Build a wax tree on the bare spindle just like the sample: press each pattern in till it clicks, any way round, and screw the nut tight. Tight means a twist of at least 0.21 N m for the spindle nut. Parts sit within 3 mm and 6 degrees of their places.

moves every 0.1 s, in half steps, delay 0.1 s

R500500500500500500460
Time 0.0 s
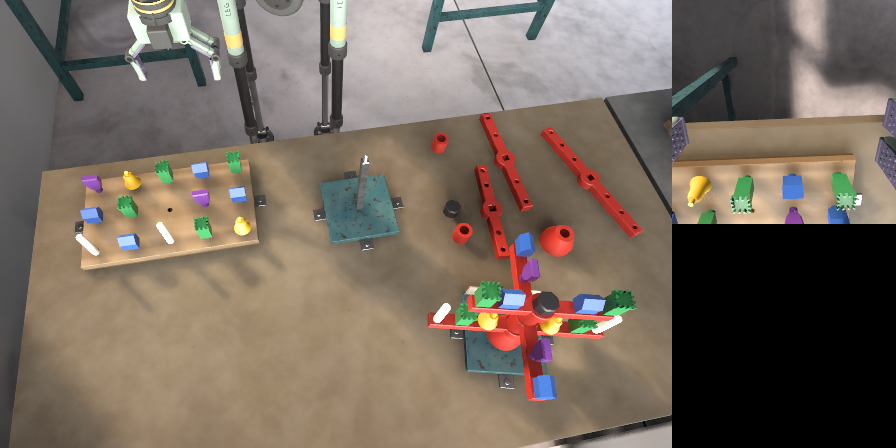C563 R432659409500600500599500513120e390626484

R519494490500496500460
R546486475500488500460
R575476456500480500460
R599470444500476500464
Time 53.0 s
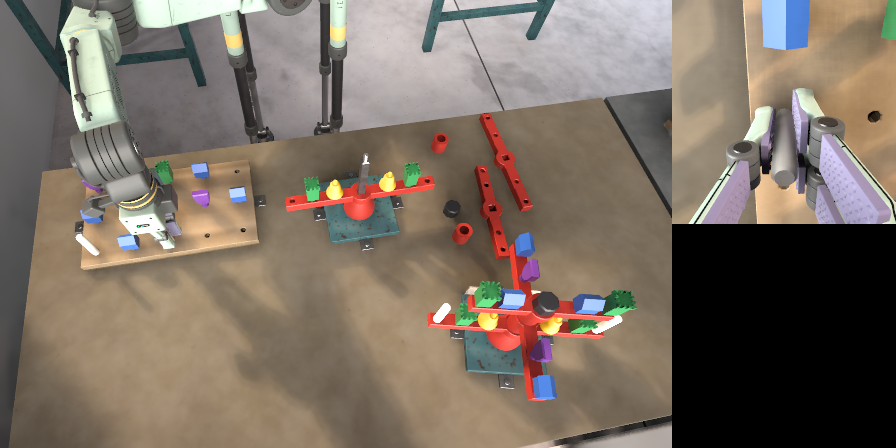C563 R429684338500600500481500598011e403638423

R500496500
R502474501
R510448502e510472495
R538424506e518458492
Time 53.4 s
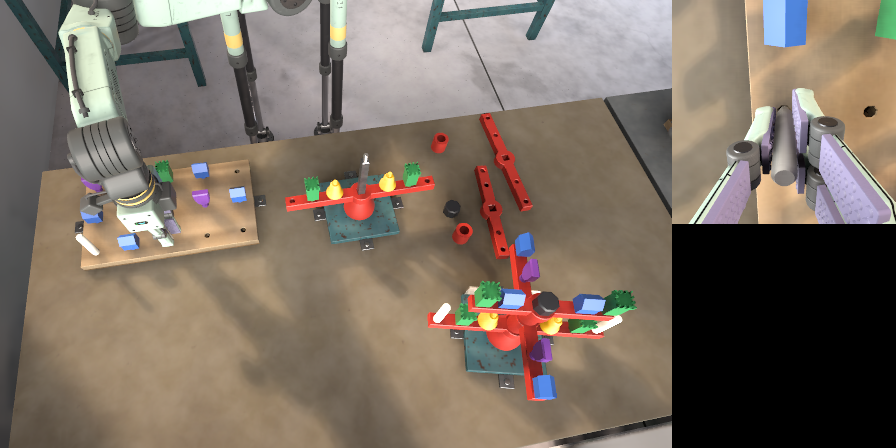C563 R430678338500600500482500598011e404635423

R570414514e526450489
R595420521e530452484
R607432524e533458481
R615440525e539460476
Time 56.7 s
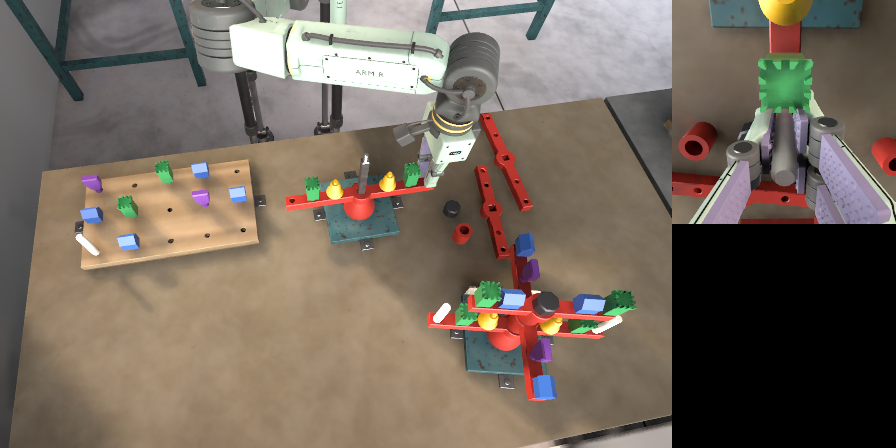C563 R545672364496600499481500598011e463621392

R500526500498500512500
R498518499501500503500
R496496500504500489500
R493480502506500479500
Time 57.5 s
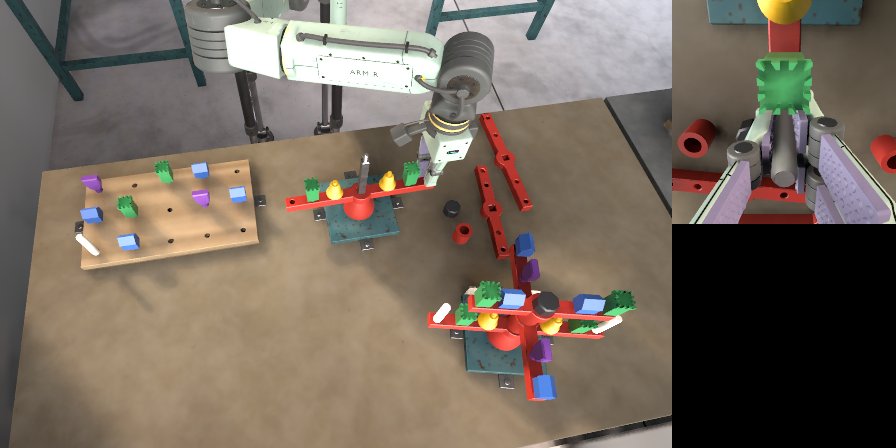C563 R545671364501600500481501598010e460622392

hold
hold
R498500499500500500519
hold
hold
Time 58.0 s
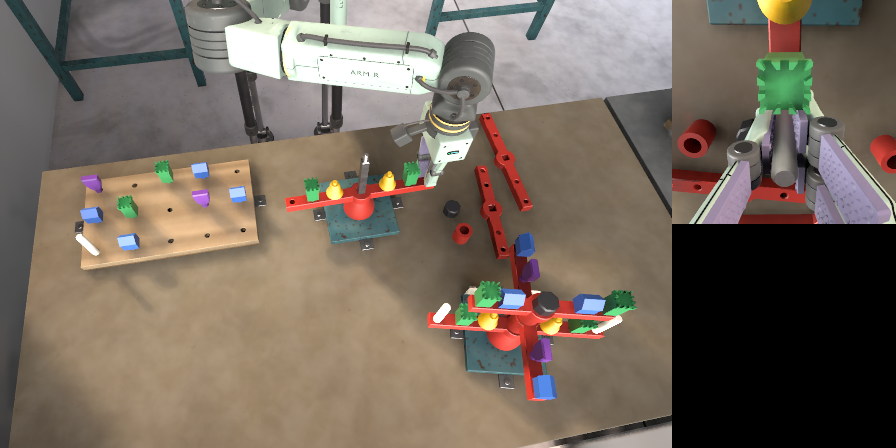C563 R545671364501600500481501598012e459622392

hold
hold
hold
R500484500
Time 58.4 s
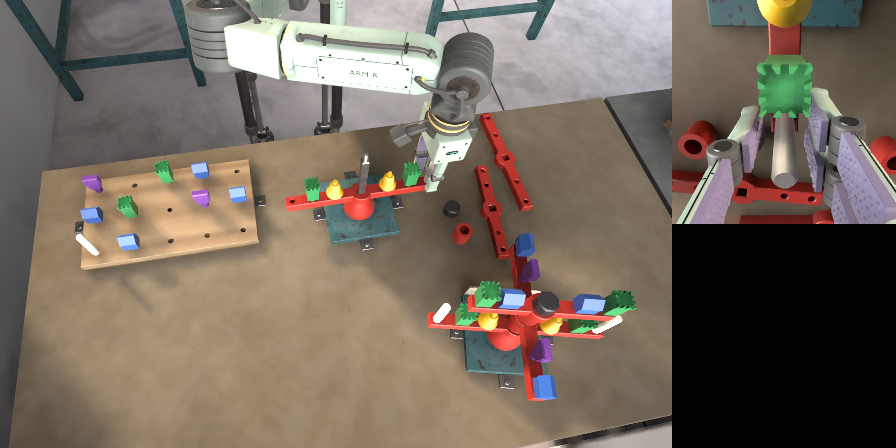C563 R545671364501600500481501598029e459622392

R500456500e508476507
R494420500e509462514
R484390498e508452523
R459382491e494452528
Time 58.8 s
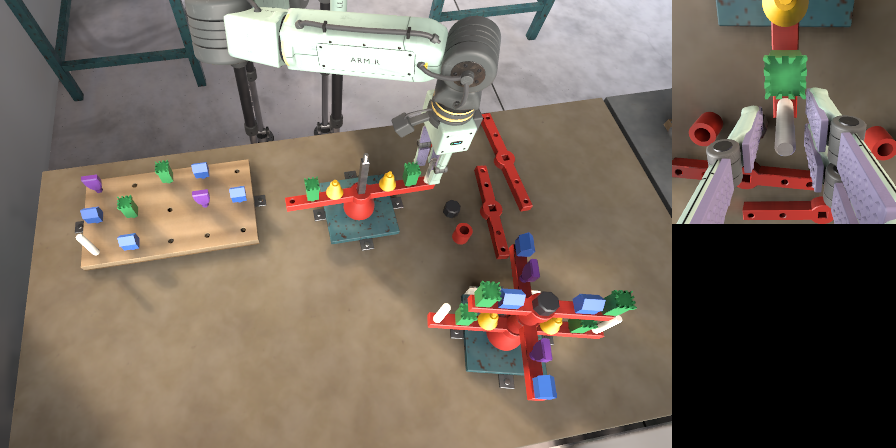C563 R544659364501600500481501598029e461615395

R427394485e470460529
R397424478e442476527
R380460473e425492527
R370488471e415506527
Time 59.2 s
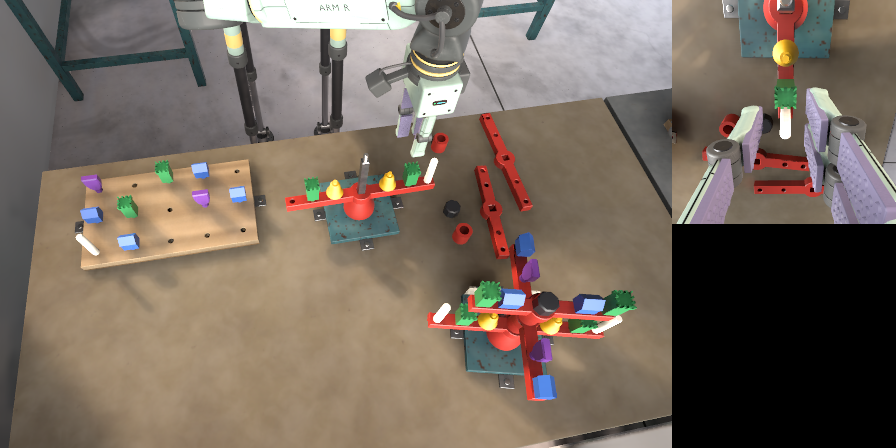C563 R527639360501600499481501598029e449609401

R365504472501500503500e415516527
R363514471e416520530
R366520470e421524532
R368522471e428526532
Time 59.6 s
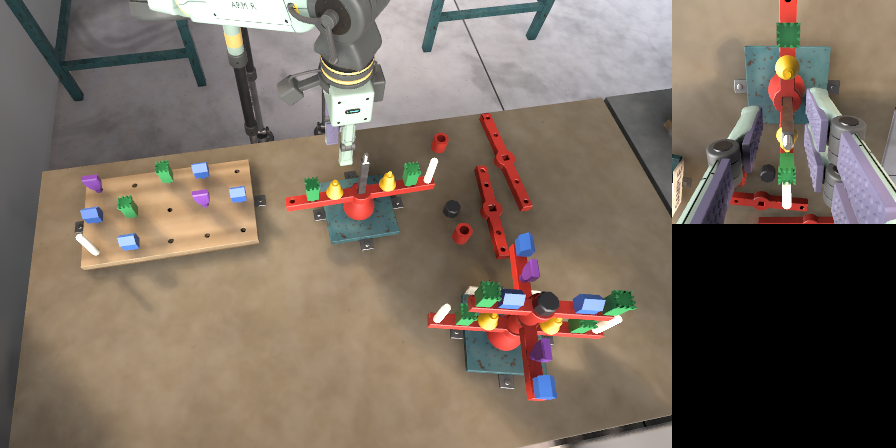C563 R498640354501600500481501598029e431613408

R365524472e434526532
R369526473e440526533
R370528471e447526531
R370528471e454526530
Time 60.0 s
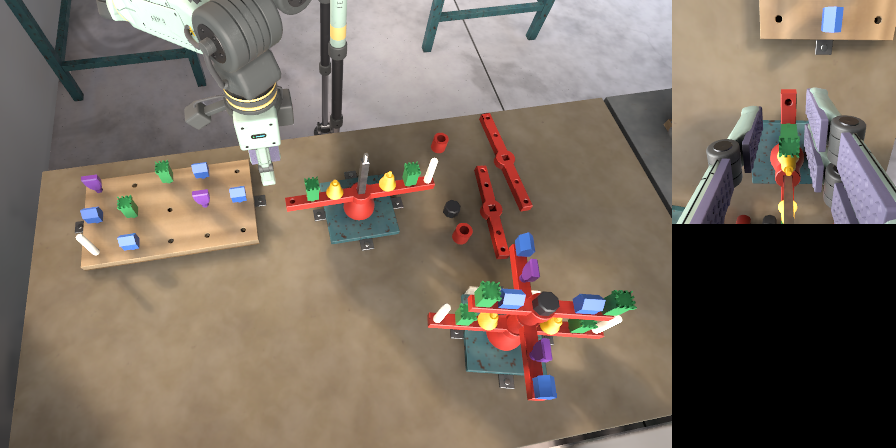C563 R470645348501600500481500598029e418619415

R367530472e460526525
R367532472e465524523
R370530471e474520518
R370532471e480520512
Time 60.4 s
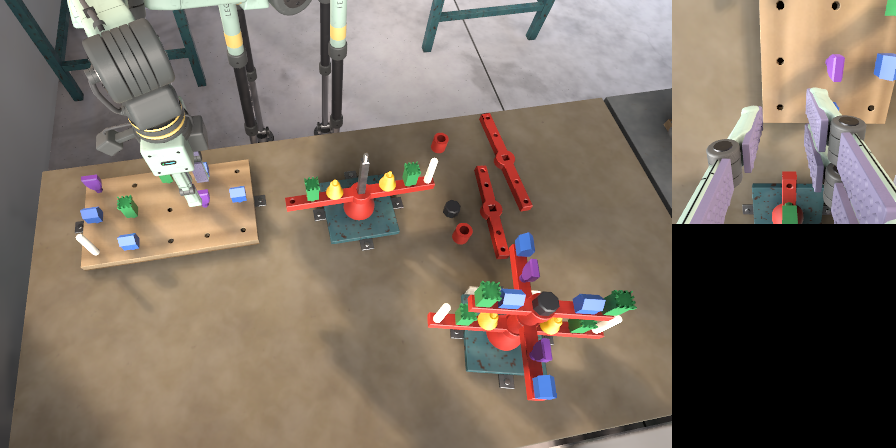C563 R441651341501600500481500598029e410625420

R371534472e485522505
R370538471e491518501
R374540471e499516491
R388548474e502520490
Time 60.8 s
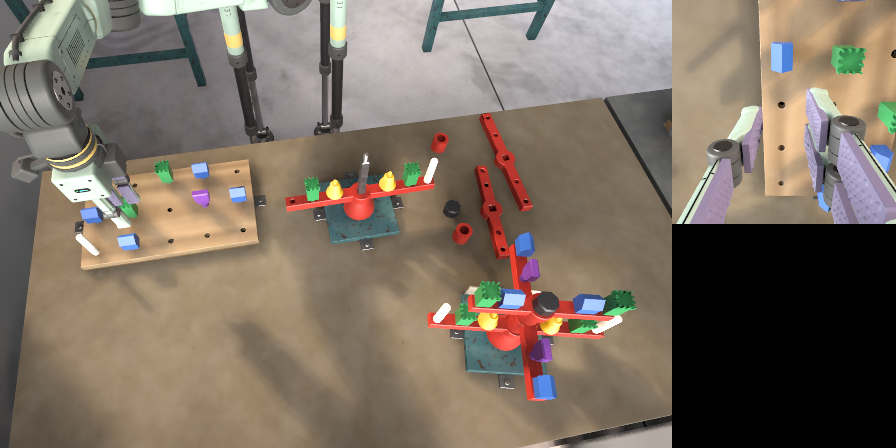C563 R413659336501600500481500598029e408629420

R415558480
R447566486
R479570492
R497572497
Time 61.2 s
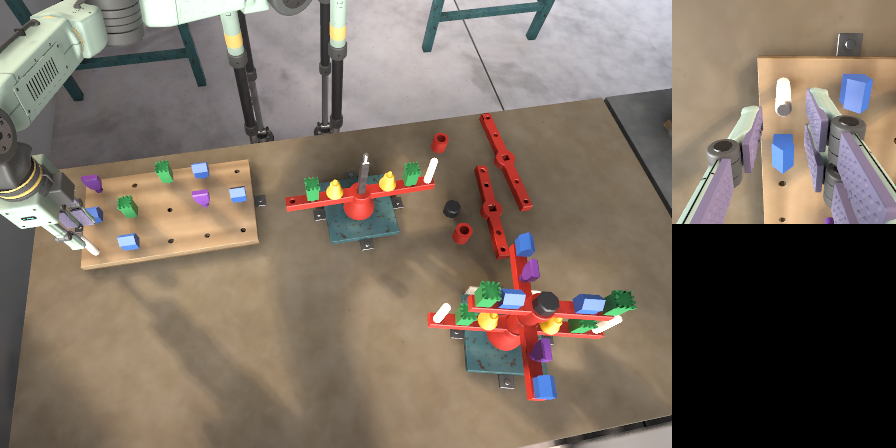C563 R397672332501600500481500598029e407636419

R503564499
R502546501
R501522498
R501504498
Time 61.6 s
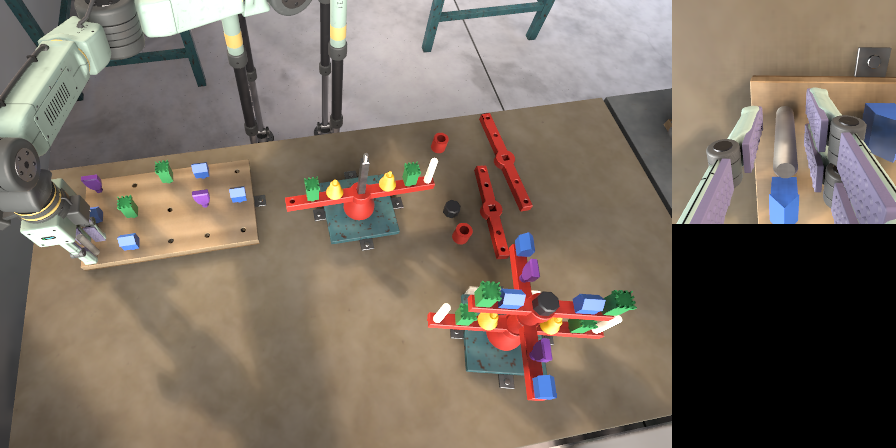C563 R397684332500600500481500598029e404642420

hold
hold
R500500500500500500470
hold
hold
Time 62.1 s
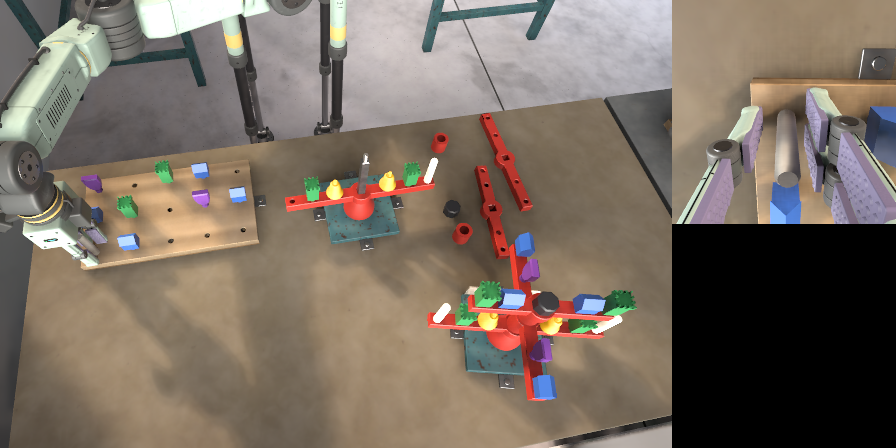C563 R397684332500600500481500598028e404642420

hold
hold
hold
hold
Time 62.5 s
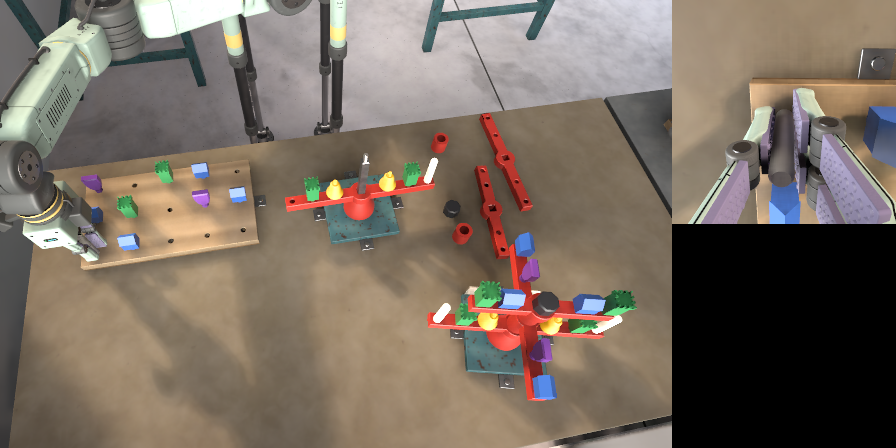C563 R397684332500600500481500598011e404642420

hold
R502486501
R502460501e508472497
R518432505e511458494
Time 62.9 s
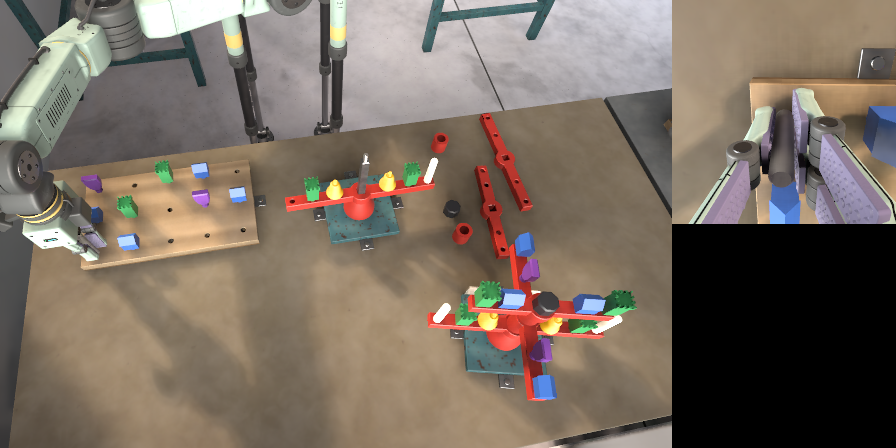C563 R397682332500600500481500598011e405640420

R548412510e513452501
R581416518
R608438525e503460514
R620468527e502460516
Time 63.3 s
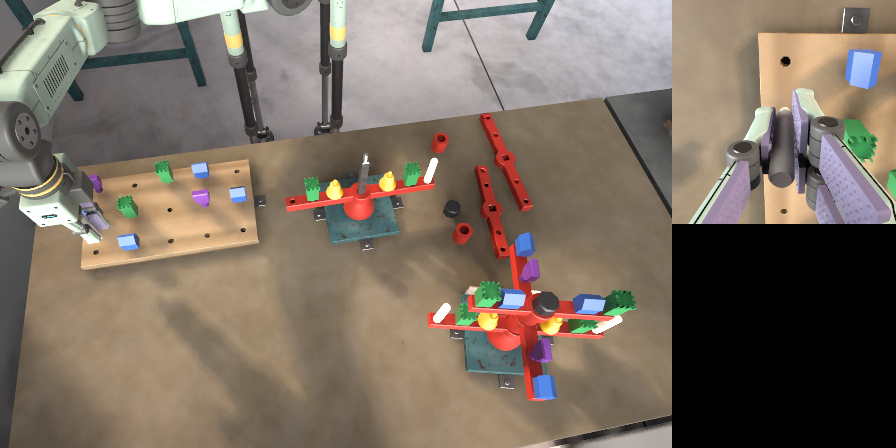C563 R410665335499600499481501598011e406630422

R628488530e503472510
R633496532e506484500
R632500531e510492491
R632502531e515496482
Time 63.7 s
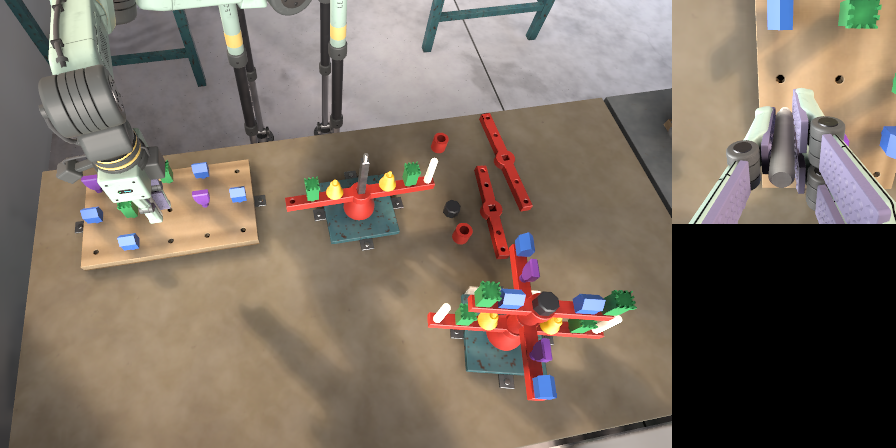C563 R438662341499600499481501598011e408625423

R632502529e522494476
R632504529e531490469
R630506529e536488467
R618510526e536492467
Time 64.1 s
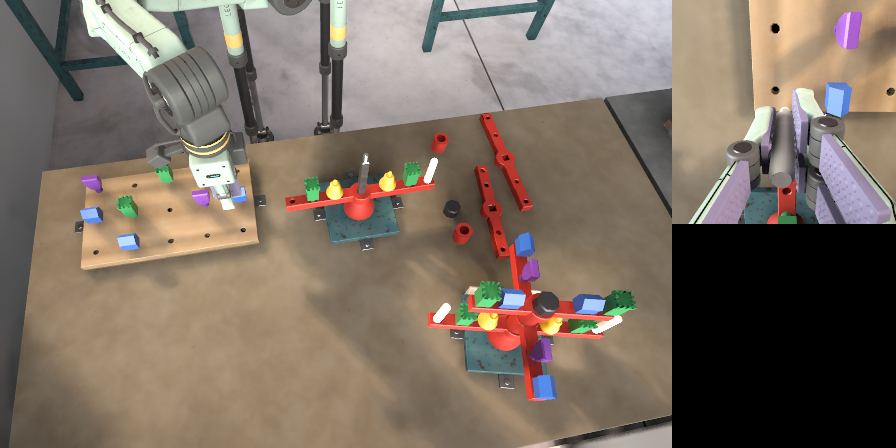C563 R466662348499600500481500598011e414623417

R600516524e531498469
R563514515e521502478
R529508507e511502489
hold
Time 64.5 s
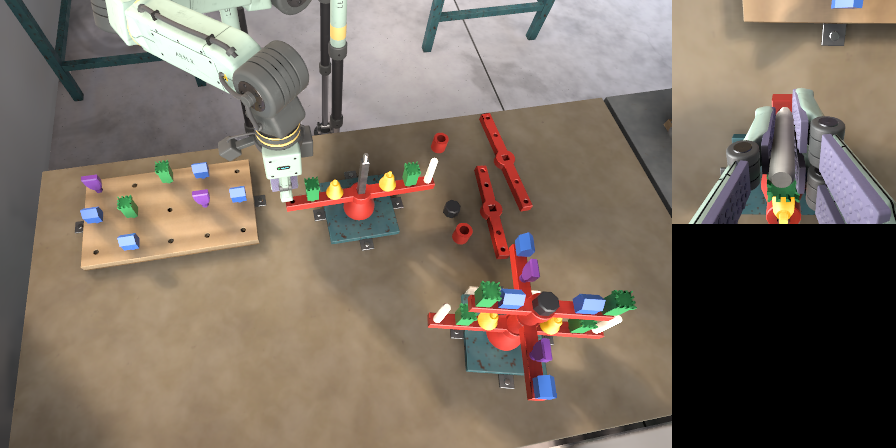C563 R484665352500600500481500598011e419623412

hold
hold
R501514498
R501528498499498497500
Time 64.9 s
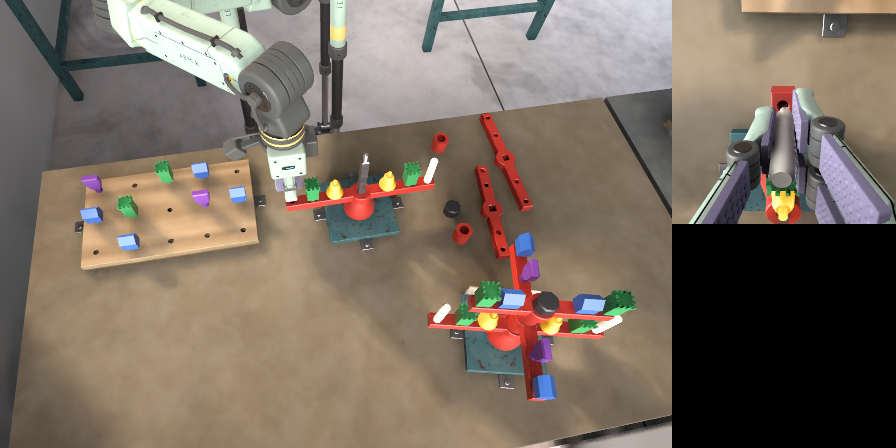C563 R484665352500600500481500598011e419623412

R498534499500498494500
R496536499502500490500
R498534499503500486500
R498530499501500485500e479526509
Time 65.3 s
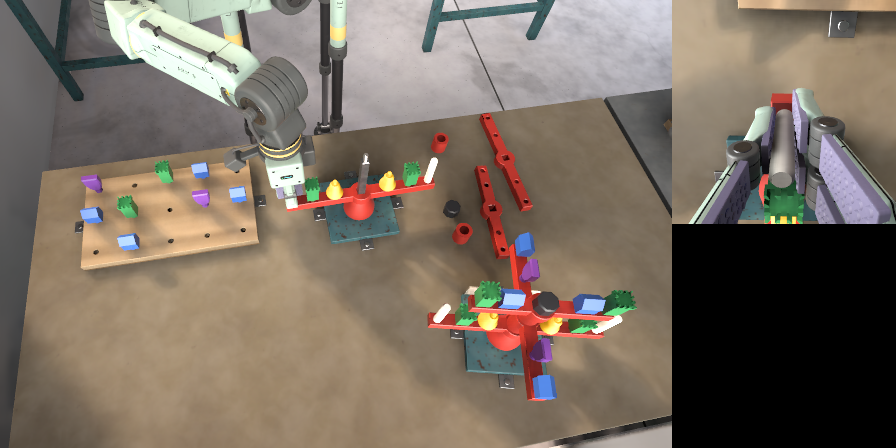C563 R484672352506600501481501598011e415630412

R498526499502500490500
R500518500501500498500
R501496498499502513500
R502478501498502523500
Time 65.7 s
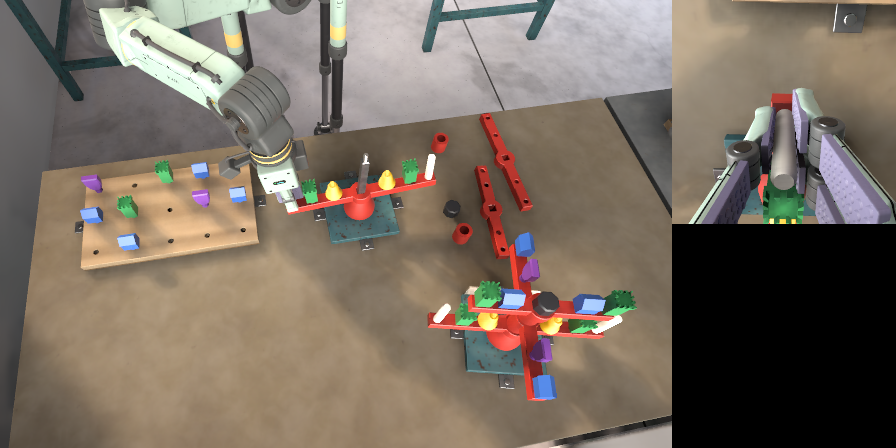C563 R484674352511599501481502598011e414630413

R502478501497502518500
hold
hold
hold
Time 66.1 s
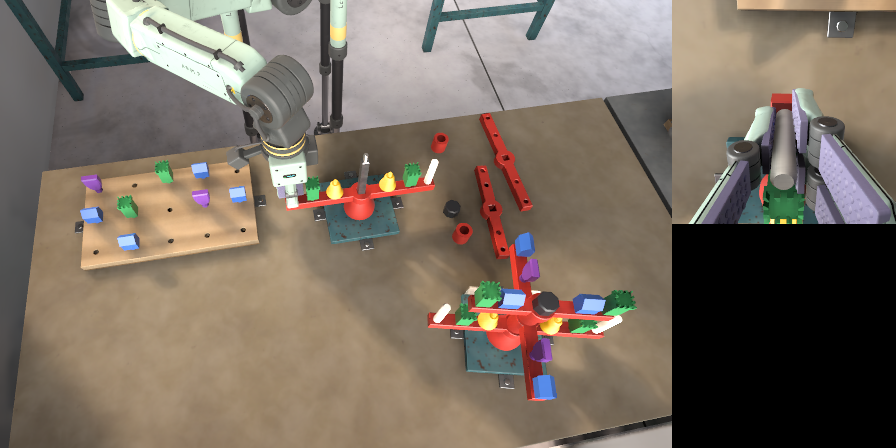C563 R484671352501600499481501598011e417626412

R498498499499500502536
hold
hold
R500500500
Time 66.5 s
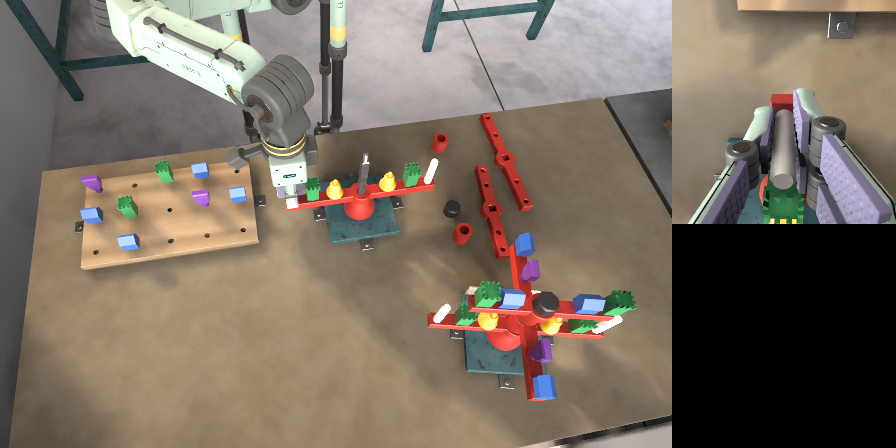C563 R484671352500600499482501598017e417626412

hold
hold
hold
hold
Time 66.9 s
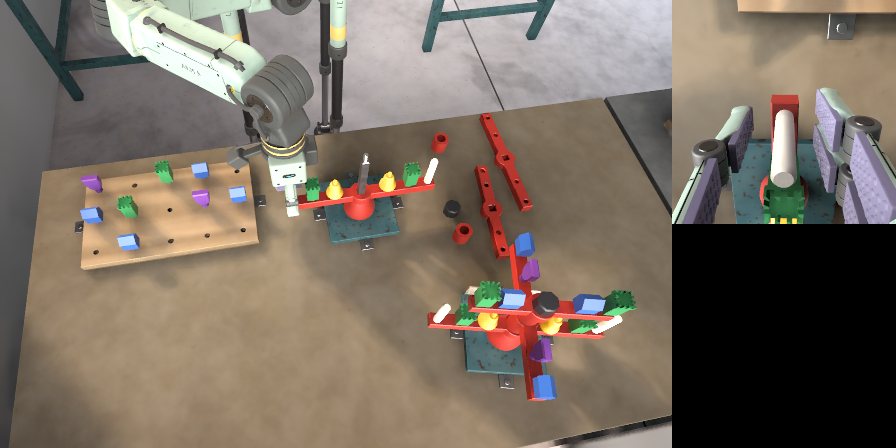C563 R484671352500600499482501598047e417626412

R500494500
R500470500
R503440499e515470501
R516406493500494500500e534454496
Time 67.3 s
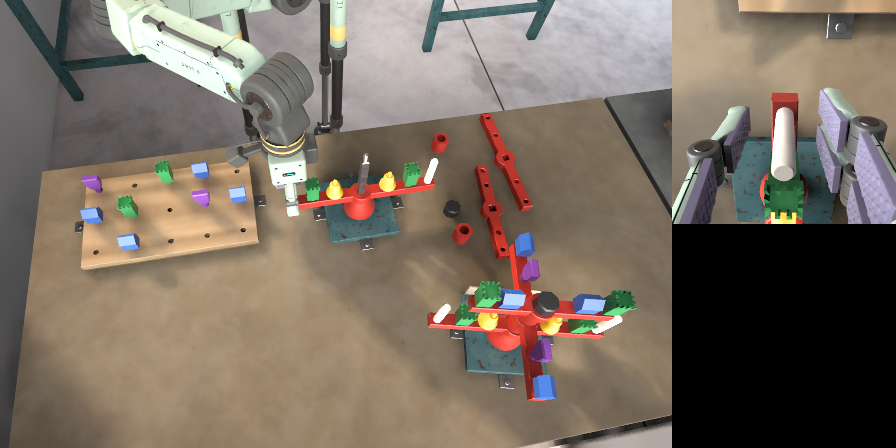C563 R484666352500600499481501598047e419623412

R533388487500486500500e553448484
R561394476500476500500e580454464
R588418467502466501500e600468453
R610450465502458501500e613484447
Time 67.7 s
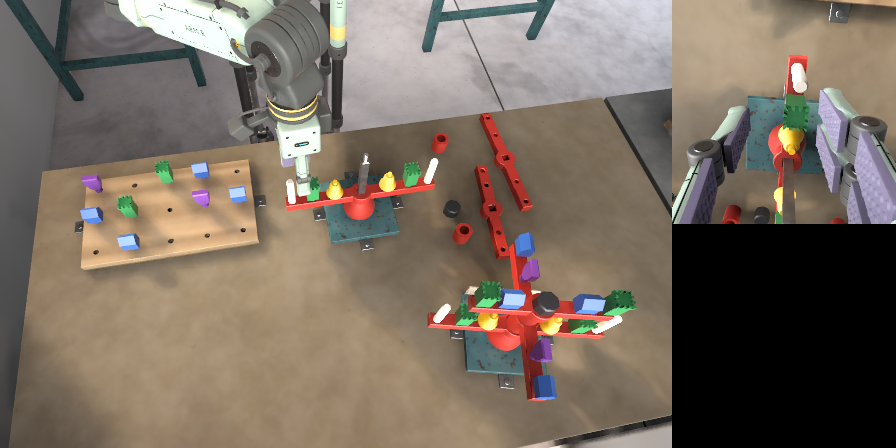C563 R493644348501600499469501595047e435613405

R620482467500454500500e612496449
R625516475497452501500e603512454
R623542485497454501500e590524462
R619562492498456499500e578534466
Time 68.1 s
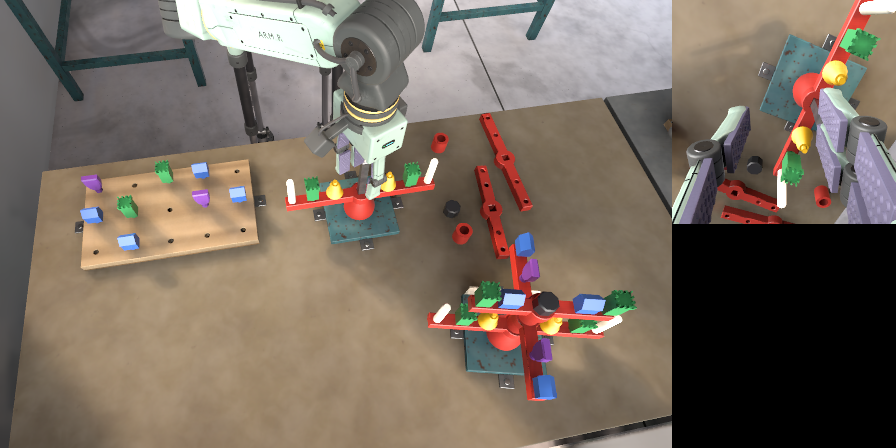C563 R519642342500600500439500579047e457615396

R612574498498458499500e570538469
R608584503498460499500e566542472
R605588506498460499500e567544476
R600588506498462499500e570546480
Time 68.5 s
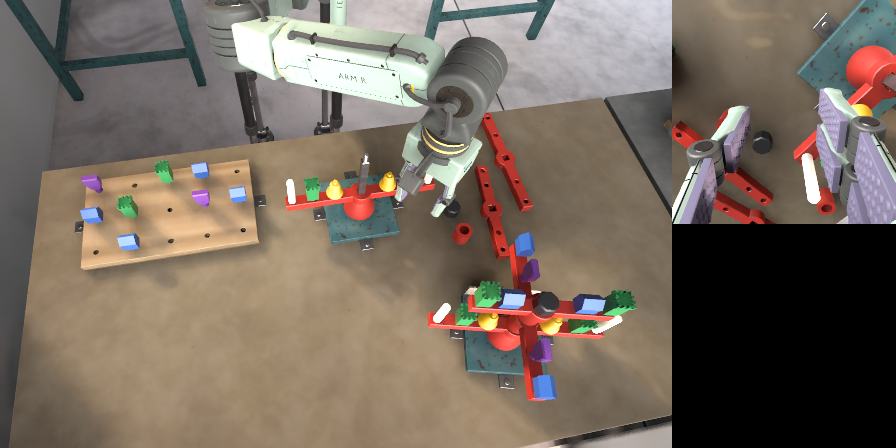C563 R543658342500600500418500557047e473624390

R596588507500464500500e570546486
R576578503500472500500e555540491
R555562502498480499500e538530495
R529536503498488499500e520518497
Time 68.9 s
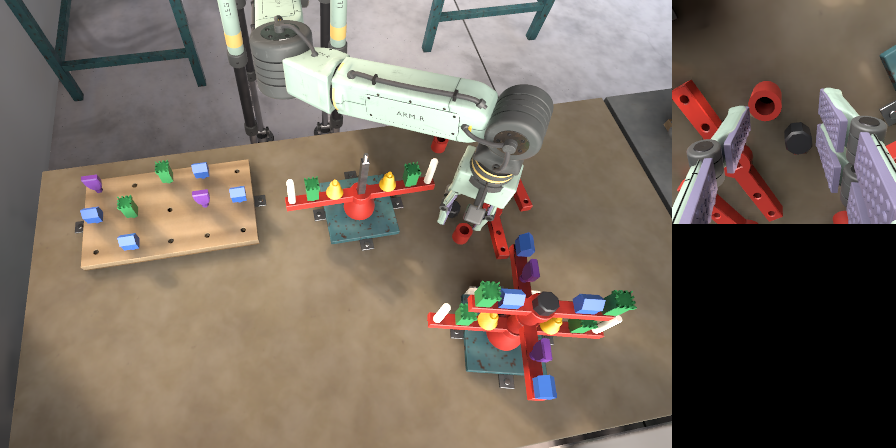C563 R561675343499600501407499536047e485632388

hold
R500502500
hold
hold
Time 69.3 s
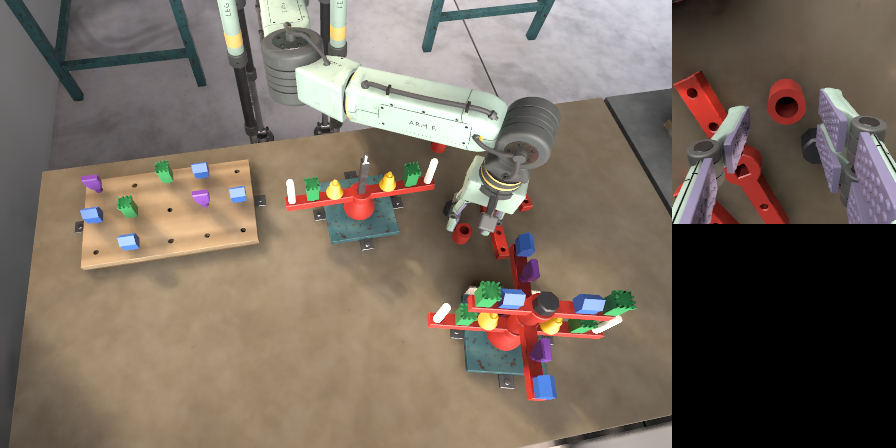C563 R563678344499600500406499533047e486633388

R500504500
R496518499
R494536498
R496540499
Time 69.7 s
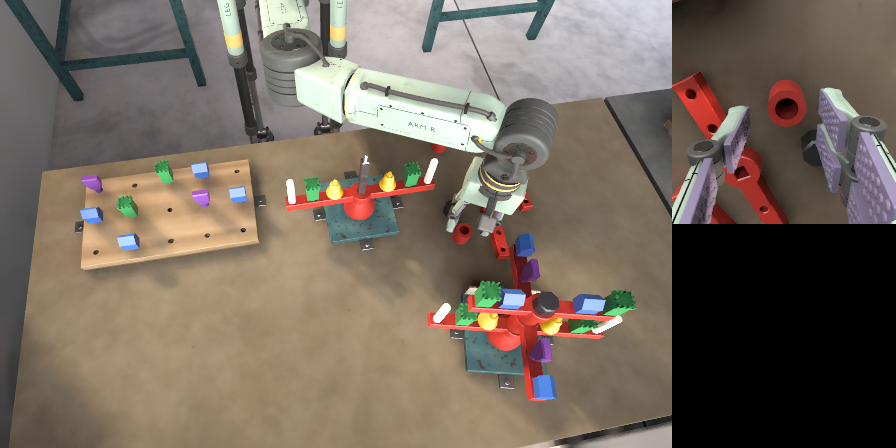C563 R563680344499600500406500533047e485635387

R500532500
R502518501
R500506500
hold
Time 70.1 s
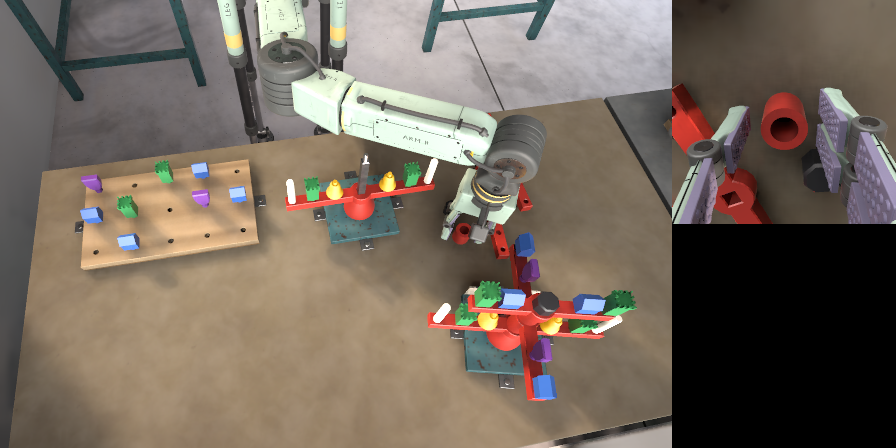C563 R563686344499600500406499533047e484637386

hold
R500498500501500498460
R500500500501500498460
R500500500500500500460
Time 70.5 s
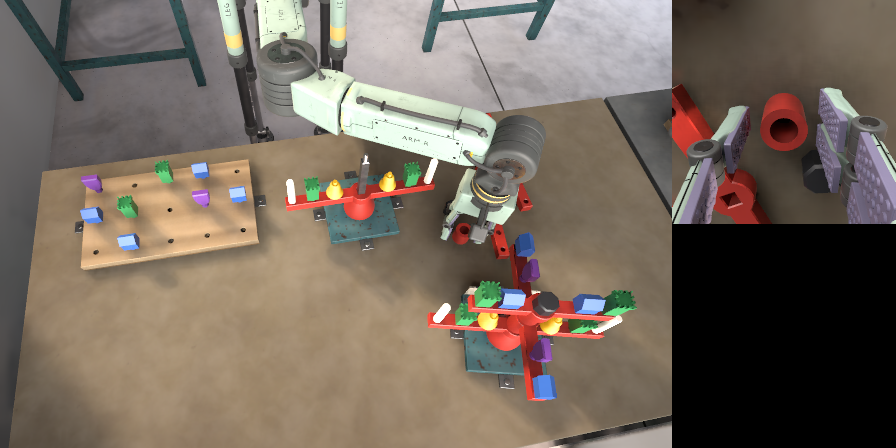C563 R562686344500600500406500533046e484637386

R500500500500500500460
R500500500500500500463
hold
hold
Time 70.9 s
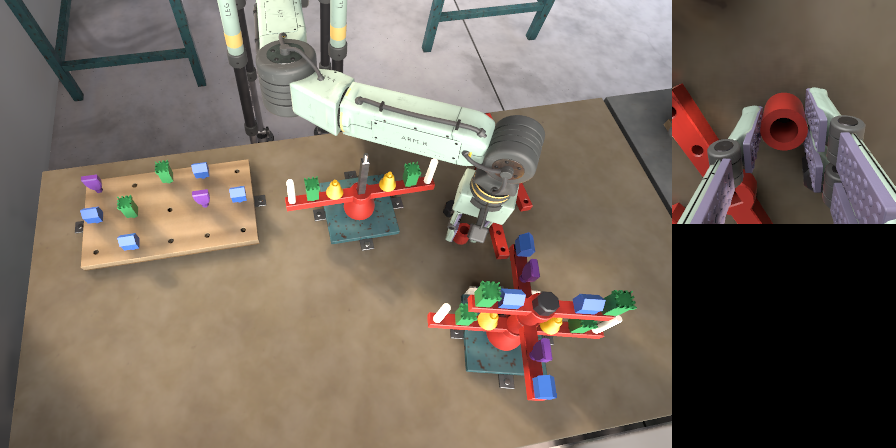C563 R562686344500600500406500533028e484637386

hold
R500496500
R498476499
R495450502500502500500e502470507
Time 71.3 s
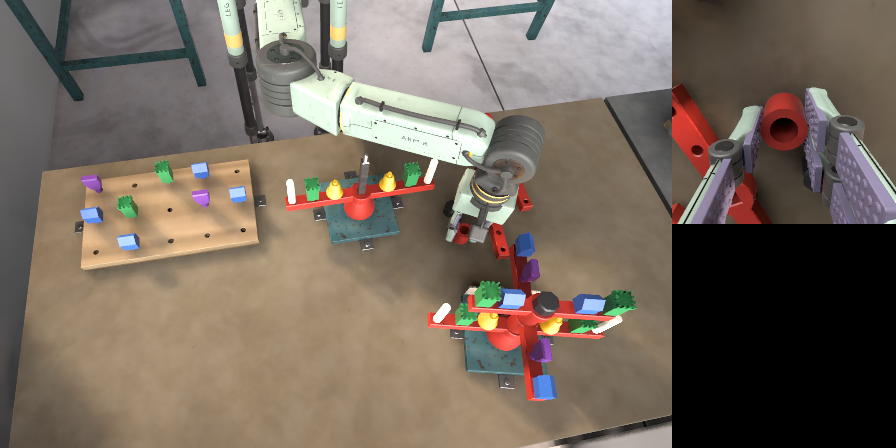C563 R562685344500600500406500533028e484637386

R485420505500506500500e496454511
R470402510500510500500e485450511
R454394513500514500500e471448515
R442398518500518500500e458448516
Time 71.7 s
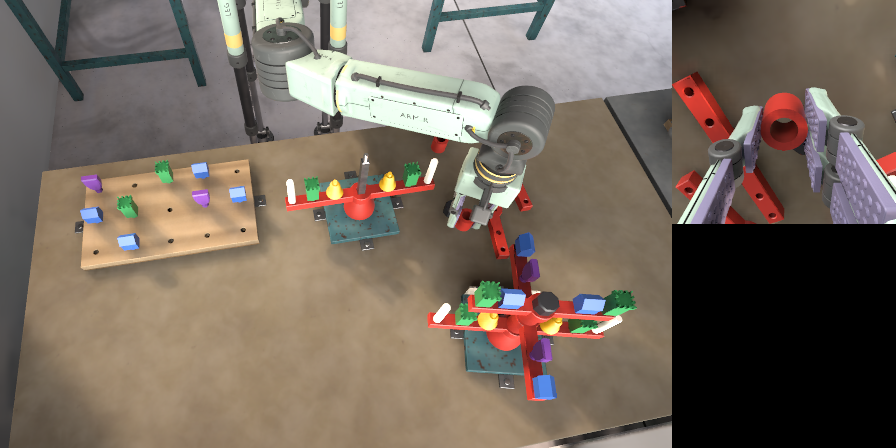C563 R558667345501600500407501538028e480626389

R432406521502522501500e448450519
R423414522502524501500e443454519
R413422526501526503500e433458524
R405434530501530503500e423464526
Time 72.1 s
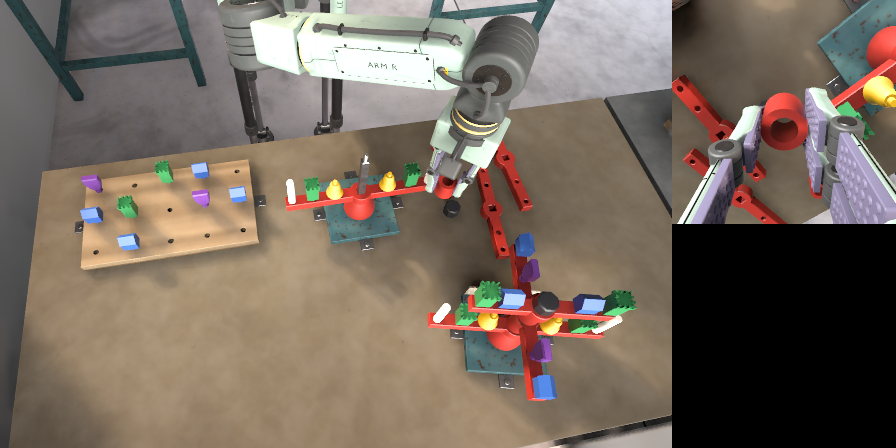C563 R543647349501600499415501553028e467616394

R399452530502532501500e413472531
R394468530504532501500e407480535
R410490528504528501500e420492529
R436504521502520501500e440500522
